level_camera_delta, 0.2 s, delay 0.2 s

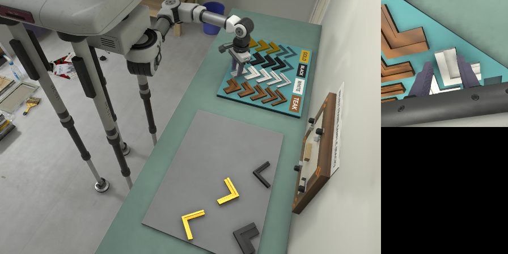R 219 851 1008, 0 100 0, -40 0 91, 42. Base. Camera 896, 0 79 62, 100 0 0

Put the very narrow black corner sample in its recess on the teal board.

R507476418500496500484
